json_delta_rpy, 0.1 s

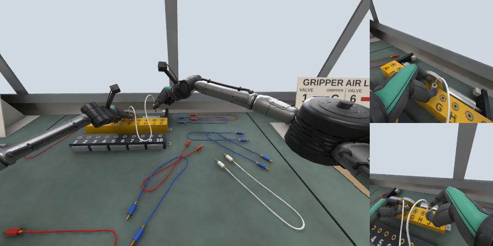R 718 101 150, 0 69 -72, 100 0 1, 3, tips 15 34 124, 16 59 126, 7 45 63, -11 43 57, -22 42 52. L 735 236 83, 54 -47 -70, -67 -75 -2, 1, tips 17 -36 124, 15 -59 126, 7 -45 64, -10 -42 57, -22 -42 52. Base. Camera 192 -4 427, 81 -4 -58, -4 -100 1

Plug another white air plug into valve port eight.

{"right": {"grip": 0.00}, "left": {"position": {"x": -0.3, "y": 0.4, "z": -3.6}, "grip": 0.00, "thumb": {"thumb_x": 0.7, "thumb_y": -3.3, "thumb_z": -2.6}, "index": {"index_x": 1.2, "index_y": 3.2, "index_z": -2.6}, "middle": {"middle_x": 0.0, "middle_y": 0.0, "middle_z": -1.1}, "little": {"little_x": 0.7, "little_y": 0.0, "little_z": -1.1}}}
